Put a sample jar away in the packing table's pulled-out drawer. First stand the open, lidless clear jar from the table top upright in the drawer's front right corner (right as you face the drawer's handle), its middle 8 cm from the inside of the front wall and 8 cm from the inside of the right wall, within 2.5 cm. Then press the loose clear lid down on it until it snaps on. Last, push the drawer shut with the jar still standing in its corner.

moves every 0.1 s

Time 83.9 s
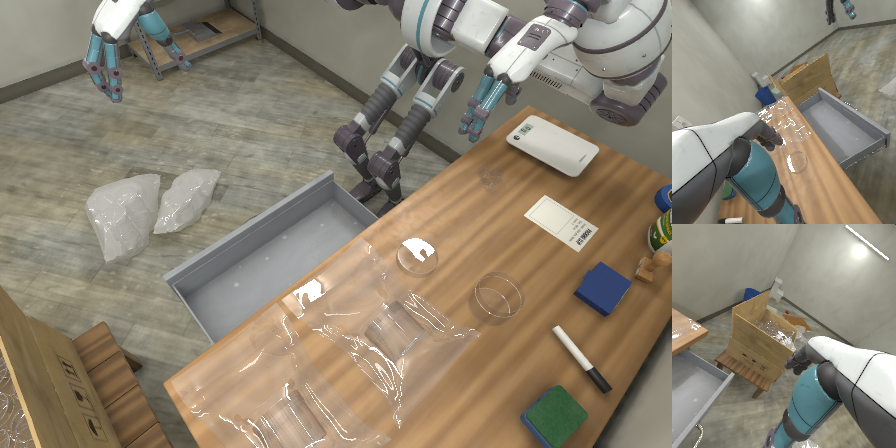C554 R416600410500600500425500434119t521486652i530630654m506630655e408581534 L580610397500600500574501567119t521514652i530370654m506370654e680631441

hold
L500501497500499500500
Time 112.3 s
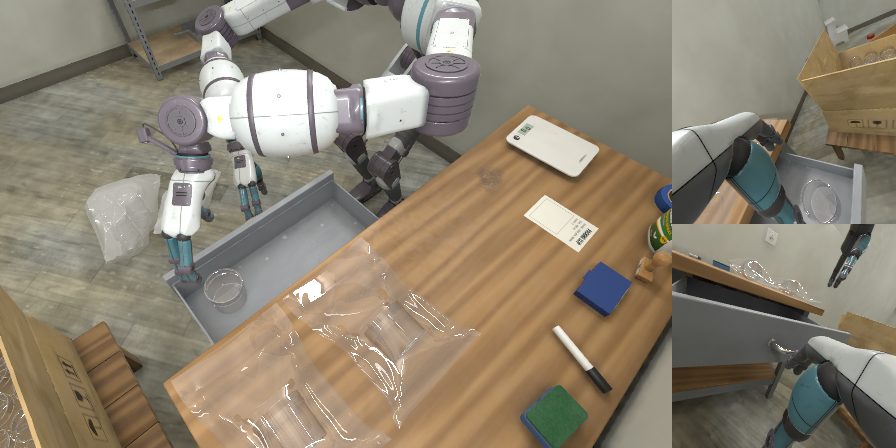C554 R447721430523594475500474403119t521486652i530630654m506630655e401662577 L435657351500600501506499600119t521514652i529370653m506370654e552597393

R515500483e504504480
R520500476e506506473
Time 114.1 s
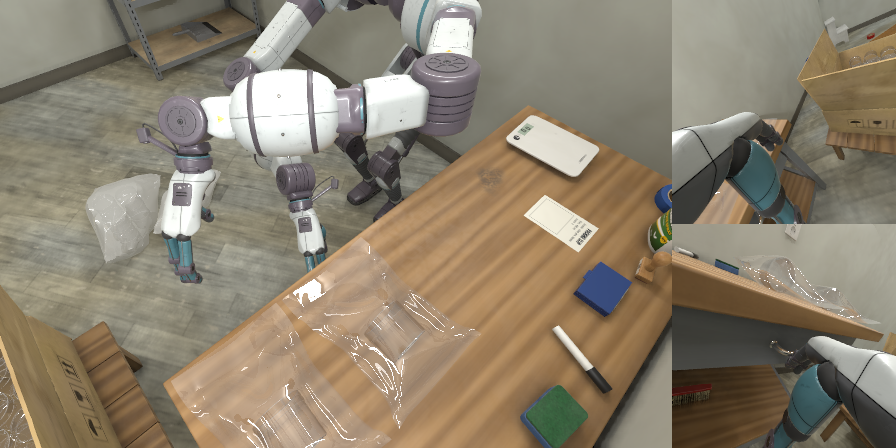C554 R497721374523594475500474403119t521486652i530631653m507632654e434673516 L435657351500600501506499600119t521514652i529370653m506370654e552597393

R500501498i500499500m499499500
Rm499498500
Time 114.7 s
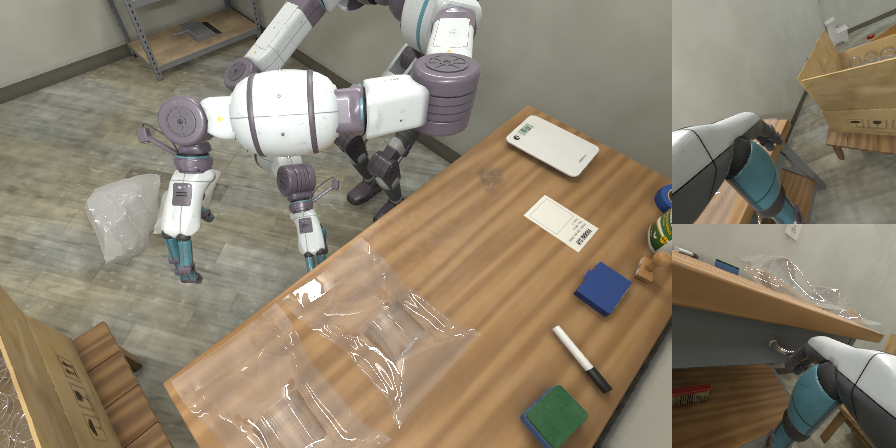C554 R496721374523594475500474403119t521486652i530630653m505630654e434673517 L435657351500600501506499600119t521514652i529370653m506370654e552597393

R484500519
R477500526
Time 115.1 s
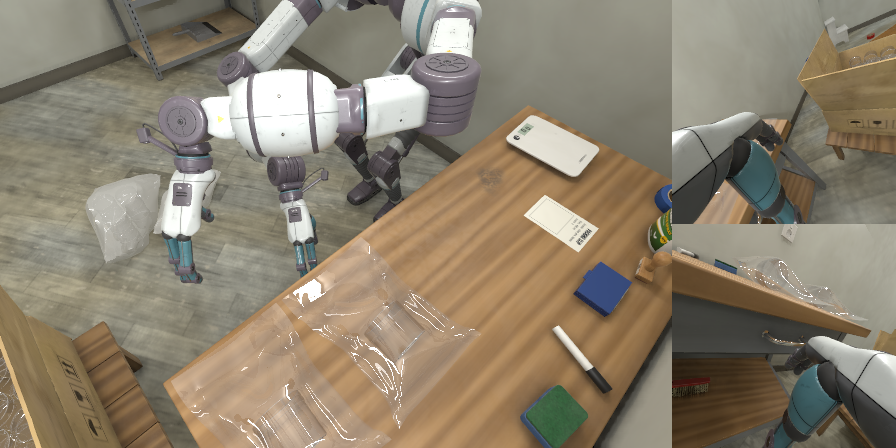C554 R488721384522594474500474404119t521486652i530630653m505630654e426673526 L435657351500600501506499600119t521514652i529370653m506370654e552597393

R481501523
R488501515
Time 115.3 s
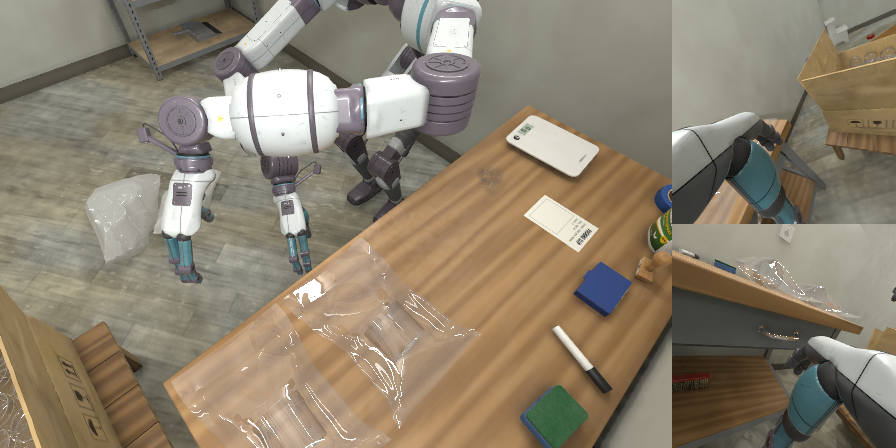C554 R483721389522594474500473404119t521486652i530630653m505630654e422673532 L435657351500600501506499600119t521514652i529370653m506370654e552597393

hold
R498500502
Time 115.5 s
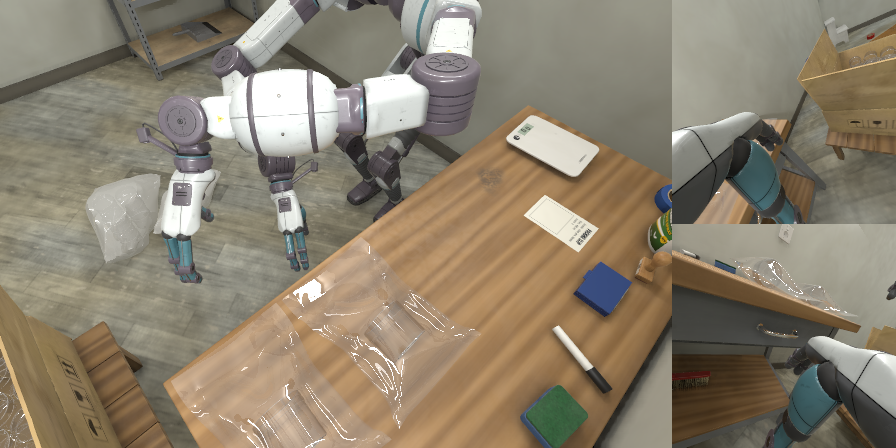C554 R482721390522594474500474404119t521486652i530630653m505630654e421672534 L435657351500600501506499600119t521514652i529370653m506370654e552597393

hold
hold
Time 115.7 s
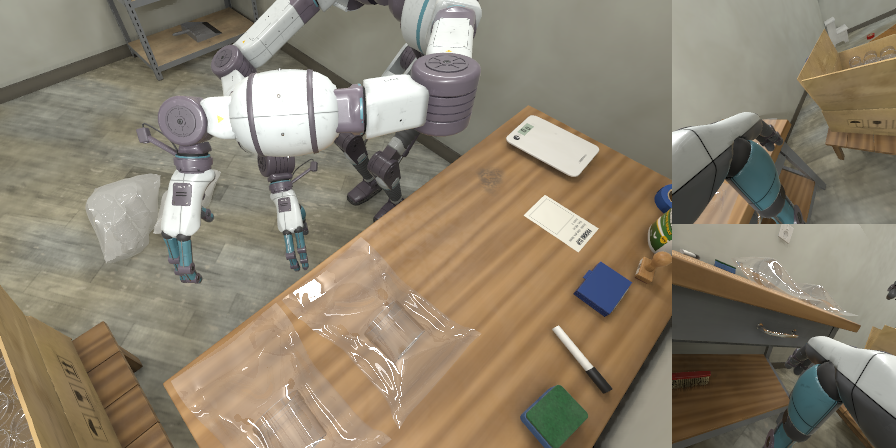C554 R482721390523594475500474403119t521486652i530630653m505630654e421672534 L435657351500600501506499600119t521514652i529370653m506370654e552597393

hold
hold
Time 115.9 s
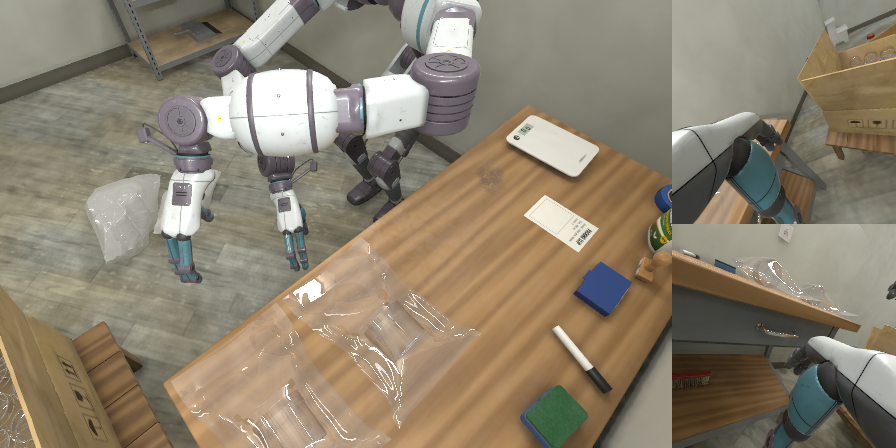C554 R482721391523594475500474403119t521486652i530630653m505630654e421672534 L435657351500600501506499600119t521514652i529370653m506370654e552597393

hold
hold
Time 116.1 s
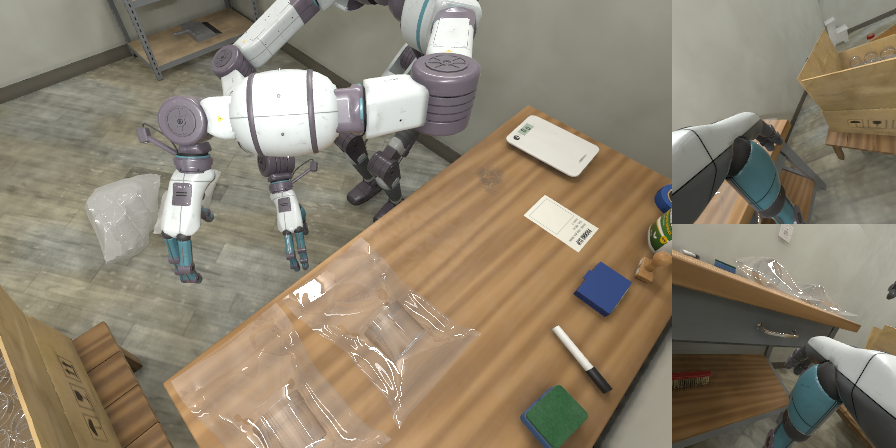C554 R482721390523594475500474403119t521486652i530630653m505630654e421672534 L435657351500600501506499600119t521514652i529370653m506370654e552597393

hold
hold
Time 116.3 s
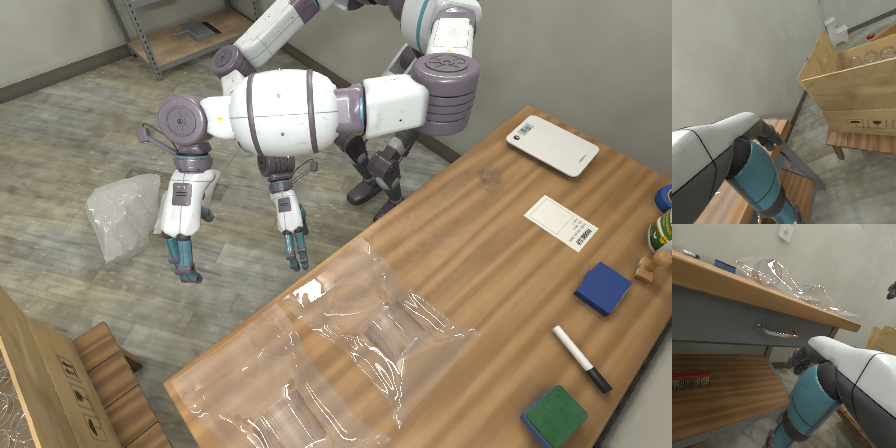C554 R482721390523594475500474403119t521486652i530630653m505630654e421672533 L435657351500600501506499600119t521514652i529370653m506370654e552597393

done
